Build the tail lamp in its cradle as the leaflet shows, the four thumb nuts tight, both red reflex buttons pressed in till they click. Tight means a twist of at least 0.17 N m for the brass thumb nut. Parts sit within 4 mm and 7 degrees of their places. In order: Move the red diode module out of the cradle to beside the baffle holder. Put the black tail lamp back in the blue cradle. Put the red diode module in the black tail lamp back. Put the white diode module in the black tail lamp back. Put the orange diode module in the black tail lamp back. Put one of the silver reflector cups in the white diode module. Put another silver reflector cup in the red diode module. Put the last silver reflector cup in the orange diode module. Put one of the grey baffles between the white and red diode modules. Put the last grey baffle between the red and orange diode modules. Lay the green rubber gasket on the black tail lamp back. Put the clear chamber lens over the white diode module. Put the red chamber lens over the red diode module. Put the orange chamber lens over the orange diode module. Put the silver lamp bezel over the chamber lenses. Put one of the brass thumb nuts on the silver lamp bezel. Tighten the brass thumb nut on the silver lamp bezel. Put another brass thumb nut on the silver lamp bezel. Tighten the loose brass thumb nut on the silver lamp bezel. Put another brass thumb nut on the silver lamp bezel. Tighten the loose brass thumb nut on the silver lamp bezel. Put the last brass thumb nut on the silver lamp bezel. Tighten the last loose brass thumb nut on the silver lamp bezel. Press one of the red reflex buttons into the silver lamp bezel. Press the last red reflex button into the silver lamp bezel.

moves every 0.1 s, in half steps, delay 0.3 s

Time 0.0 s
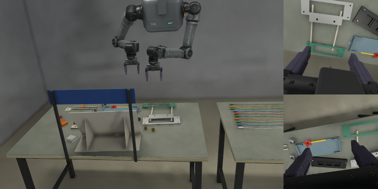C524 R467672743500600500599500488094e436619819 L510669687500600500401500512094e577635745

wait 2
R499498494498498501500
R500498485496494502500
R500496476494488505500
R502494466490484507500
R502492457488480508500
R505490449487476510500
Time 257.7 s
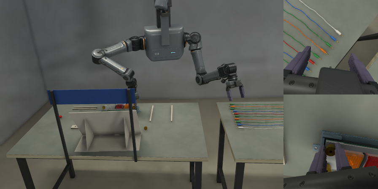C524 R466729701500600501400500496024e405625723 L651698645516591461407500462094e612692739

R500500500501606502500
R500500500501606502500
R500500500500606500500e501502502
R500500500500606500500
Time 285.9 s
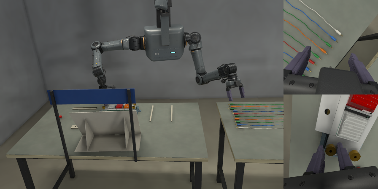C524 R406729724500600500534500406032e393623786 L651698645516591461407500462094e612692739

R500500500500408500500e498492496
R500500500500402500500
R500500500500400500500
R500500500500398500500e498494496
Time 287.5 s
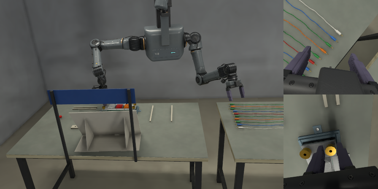C524 R406729724500600500491500600032e392617783 L651698645516591461407500462094e612692739

R500500500498400501500e501496502
R500500500497398499500
R500500500500400500500
R499500498500400500500e499496498
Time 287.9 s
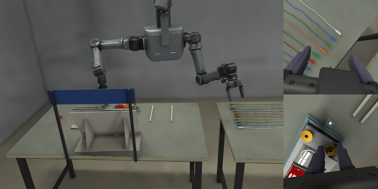C524 R406729724500600500424500565032e392616782 L651698645516591461407500462094e612692739

R499500498500398500500
R499500503500398500500
R501500502500400500500
R500500500500400500500e498498501
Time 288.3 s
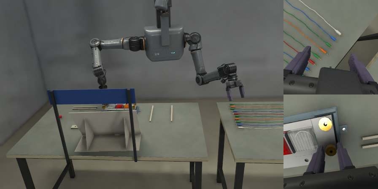C524 R406729724500600500400500492032e392615781 L651698645516591461407500462094e612693739

R500500500500404500484
R500500500500428500500
R500500500500460500500
R500500500499504498500
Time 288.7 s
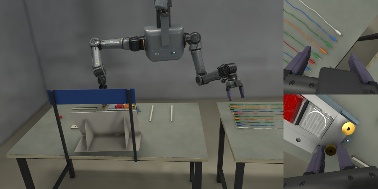C524 R406729724500600500433500426032e392614781 L651698645516591461407500462094e612692739

R500500500499544498500
R500500500500574500500e497508504
R500500500500592500500
R500500500500600500500
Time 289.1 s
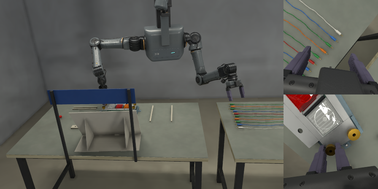C524 R406729724501600500434500425024e392613781 L651698645516591461407500462094e612692739

R500500500500602500500e499506503
R500500500502602499500
R500500500502602499500
R500500500500600500500e500508504 Le500498500
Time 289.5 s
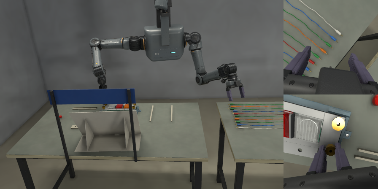C524 R406729724500600500401500489024e392615782 L651698645516591461407500462094e612692739

R500500500500600500500
R500500500500600500500
R500500500500600500500e503508505
R500500500502602499500
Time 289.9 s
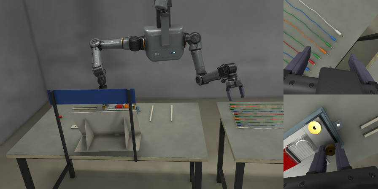C524 R406729724500600500421500562024e392616782 L651698645516591461407500462094e612692739

R500500500502602499500
R500500500500600500500e503506501
R500500500500600500500
R500500500502600499500e501508502
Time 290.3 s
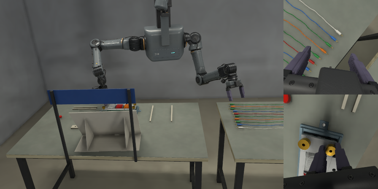C524 R406729724501600500488500599024e392617783 L651698645516591461407500462094e612692739

R500500500502602499500
R500500500500602500500
R500500500500600500500e502506504
R500500500502600499500
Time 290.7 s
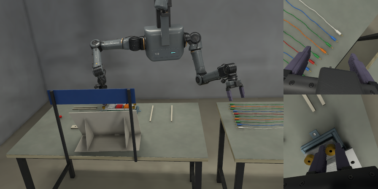C524 R406729724501600500561500579024e393618784 L651698645516591461407500462094e612692739

R500500500502602499500e501508502
R500500500500602500500
R500500500500600500500e503512505
R500500500500600500500
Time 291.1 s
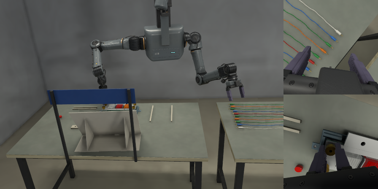C524 R406729724500600500599500514024e393620784 L651698645516591461407500462094e612692739

R500500500500602500500
R500500500500602500500e503510501
R500500500500596500515
R500500500500572500507
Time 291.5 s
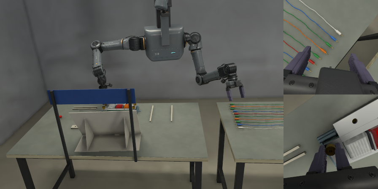C524 R406729724500600500580500440024e393621786 L651698645516591461407500462094e612692739

R500500500500544500500
R500500500500522500500e501504502
hold
hold
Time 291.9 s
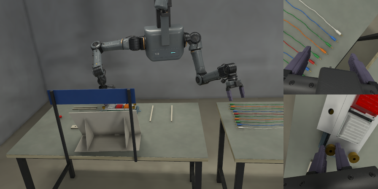C524 R406729724500600500537500407024e393622786 L651698645516591461407500462094e612692739

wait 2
R500500500500474500500
R500500500500444500500e499496498
R500500500500420500500
R500500500500404500500e498492496
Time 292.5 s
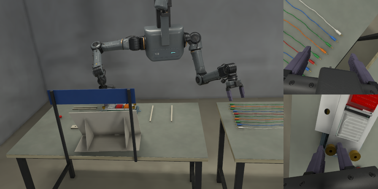C524 R406729724500600500536500407031e393622786 L651698645516591461407500462094e612692739

R500500500500398500500
R502500499500394500500e499496494
R500500500500394500500
R500500500500396500500
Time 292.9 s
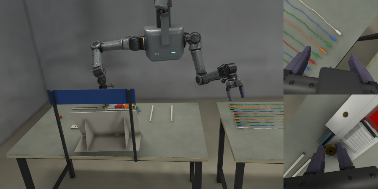C524 R406729724500600500585500447031e393621785 L651698645516591461407500462094e612692739

R500500500500396500500e498492496
R499500498500394500500
R500500500500394500500e499496498
R500500500500396500500
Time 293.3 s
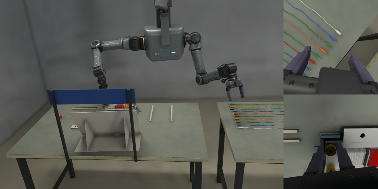C524 R406729724500600500597500525031e393619784 L651698645516591461407500462094e612692739

R500500500498396501500
R500500500498396501500e500494500
R500500500500396500500
R500500500500394500500
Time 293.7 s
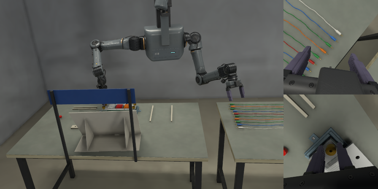C524 R406729724500600500548500588031e393618783 L651698645516591461407500462094e612692739

R500500500500394500500e500496500
R500500500500396500500
R500500500500396500500
R500500500500396500500e498496501
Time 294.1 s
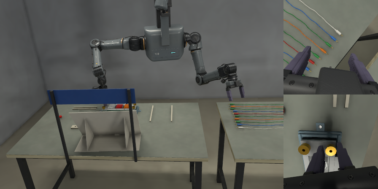C524 R406729724500600500470500595031e392617782 L651698645516591461407500462094e612692739

R500500500498396501500
R500500500500396500500
R498500501500394500500
R499500498500394500500e499498503
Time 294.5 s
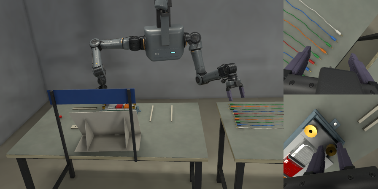C524 R406729724500600500411500545031e392616782 L651698645516591461407500462094e612692739

R500500500500396500500
R500500500499396498500
R501500502500394500500
R500500500500400500482e498498501
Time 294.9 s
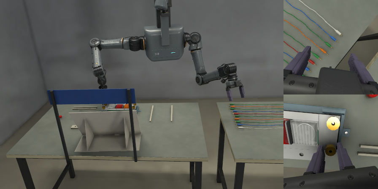C524 R406729724500600500406500466031e392615781 L651698645516591461407500462094e612692739

R500500500500426500500
R500500500500458500500
R500500500500504500500
R500500500500548500500
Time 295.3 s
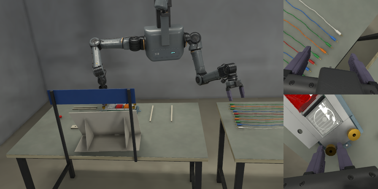C524 R406729724500600500455500410031e392614780 L651698645516591461407500462094e612692739

R500500500500580500500
R500500500500600500500e501504506
R500500500500606500500
R500500500500608500500
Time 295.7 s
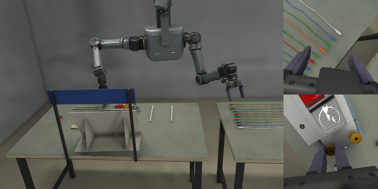C524 R406729724500600500443500418024e392614780 L651698645516591461407500462094e612692739

R500500500500608500500e499506507
R500500500500608500500
R500500500500608500500
R500500500500608500500e501506506
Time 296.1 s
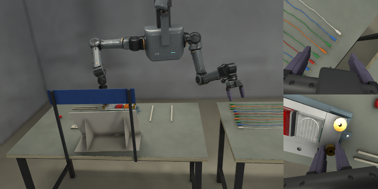C524 R406729724500600500401500485024e392615781 L651698645516591461407500462094e612692739

R500500500500608500500
R500500500500608500500
R500500500502608499500e501508506
R500500500502608499500
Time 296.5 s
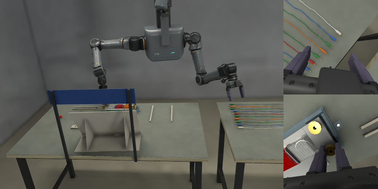C524 R406729724500600500422500563024e392616782 L651698645516591461407500462094e612692739

R500500500500608500500
R500500500500608500500
R500500500500608500500e503510505
R500500500500608500500
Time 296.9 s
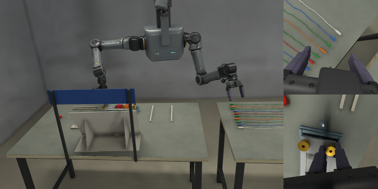C524 R406729724500600500494500600024e392617783 L651698645516591461407500462094e612692739

R500500500500608500500
R500500500500608500500e502508504
R500500500502608499500
R500500500502610499500e501510506
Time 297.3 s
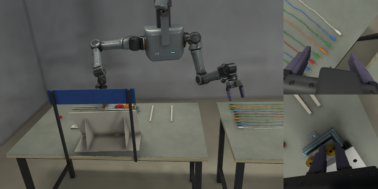C524 R406729724500600500570500572024e393618784 L651698645516591461407500462094e612692739

R500500500500610500500
R499500498500604500500
R500500500500578500500
R499500498500548500500e502510504
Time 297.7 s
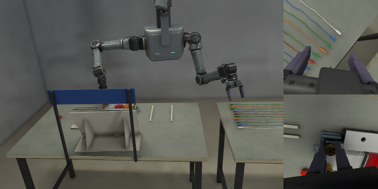C524 R406729724500600500600500497024e393620785 L651698645516591461407500462094e612692739

R500500500499524498500
hold
R500500500500502500500
hold
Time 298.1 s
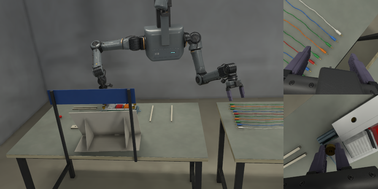C524 R406729724500600500586500449024e393622786 L651698645516591461407500462094e612692739

R500500500500502500515
R500500500500502500508
hold
hold
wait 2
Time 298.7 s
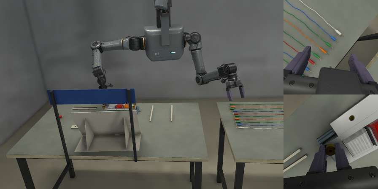C524 R406729724501600500585499447034e393622786 L651698645516591461407500462094e612692739

R500498500
R500488500
R498476496
R485470483500496500500
R469468462500492500519
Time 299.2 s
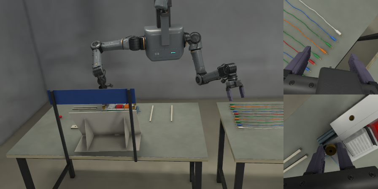C524 R406729724500600500585499447032e393622786 L651698645516591461407500462094e612692739

R450480435500490500500
R435494418501486502500
R430500411501484502500
R433502412500486500500
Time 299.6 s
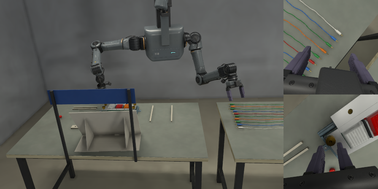C524 R401723718501600500587499450032e392621781 L651698645516591461407500462094e612692739

R445518429500488500500
R458534449501490502500
R479536474
R495530494
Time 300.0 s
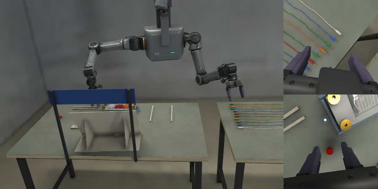C524 R386723699501600500592499460051e392618761 L651698645516591461407500462094e612692739

R499516503
hold
R500500500
hold
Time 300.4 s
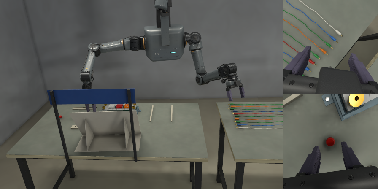C524 R382730694500600501593500463051e393619754 L651698645516591461407500462094e612692739

R501502502500500500488
R501510502
R500520500
R500532500
R500538500
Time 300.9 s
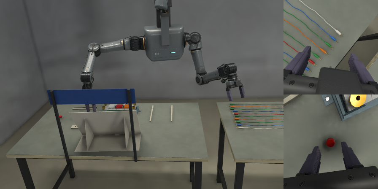C524 R382731694500600500593500463051e393619754 L651698645516591461407500462094e612692739

R500532500
R500520500
R500510500
hold
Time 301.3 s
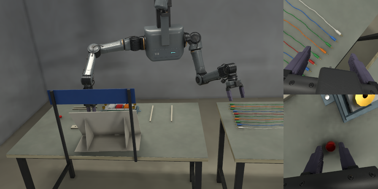C524 R382738694500600501593500463039e394621749 L651698645516591461407500462094e612692739

hold
R500498500500500500477
hold
R500500500
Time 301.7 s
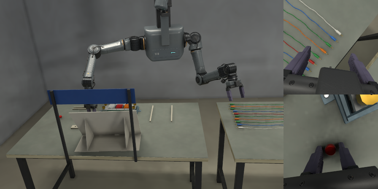C524 R382740694500600501593500463039e394621749 L651698645516591461407500462094e612692739

hold
hold
hold
hold
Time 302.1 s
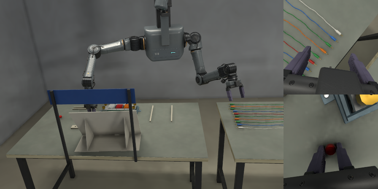C524 R382740694500600501593500463025e394621749 L651698645516591461407500462094e612692739

hold
R500484500
R500464500
R507436506500498500500
R519414518500496500500
R551428543500492500500
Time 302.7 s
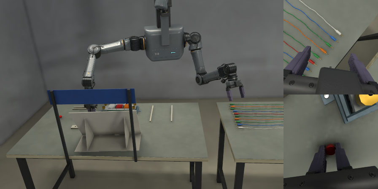C524 R382737694500600501593500463025e393620751 L651698645516591461407500462094e612692739

R580456567502488499500
R597480580502484499500
R602494582502484499500
R602500582501484497500
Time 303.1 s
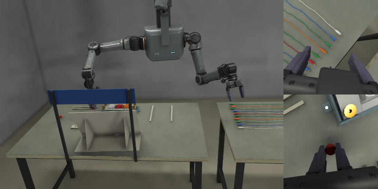C524 R390722701499600500595500467025e391618768 L651698645516591461407500462094e612692739

R600502581501484497500e507504557
R592514574500484500500
R576526559500488500500
R543532535501494497500
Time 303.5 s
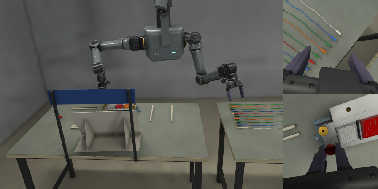C524 R412720719500600500598500479025e392618782 L651698645516591461407500462094e612692739

R515532513
R501520502500498500500
hold
hold
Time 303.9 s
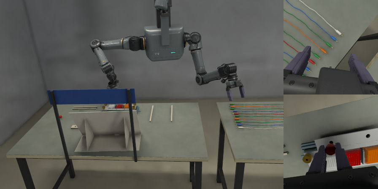C524 R425726729500600500599500487025e392618782 L652698645516591461407500462094e612692739

hold
R500502500
R500506500
R499508498
R499510498
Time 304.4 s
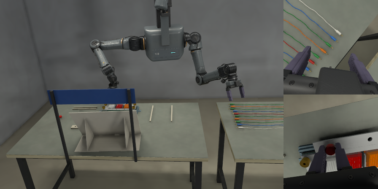C524 R425727729500600500599500487025e392618782 L651698645516591461407500462094e612692739

R499510498
R500510500
R500510500
R500510500
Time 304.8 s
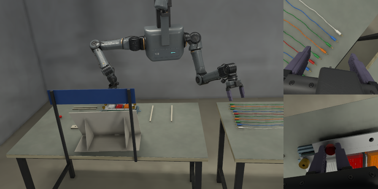C524 R425729729500600500599500487025e392618780 L651698645516591461407500462094e612692739

R500508500e499494487
hold
hold
hold
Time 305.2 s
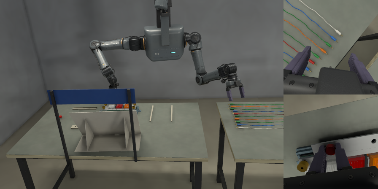C524 R425731729500600500599500487025e392618778 L651698645516591461407500462094e612692739

R500500500
hold
hold
hold
R500500500500500500514
R500500500500500500508
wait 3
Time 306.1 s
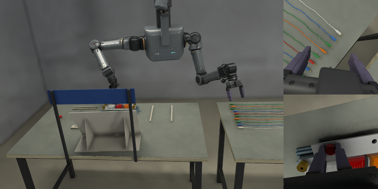C524 R425731729499600501599501487025e392618778 L651698645516591461407500462094e612692739

hold
hold
R500490500
R500478500
R482464495498490501500
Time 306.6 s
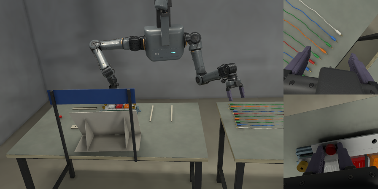C524 R425731729500600501599501487033e392618778 L651698645516591461407500462094e612692739

R455454488500476504517
R422466479500460509500
R393488470499444512500
R381498467500438513500e502498510
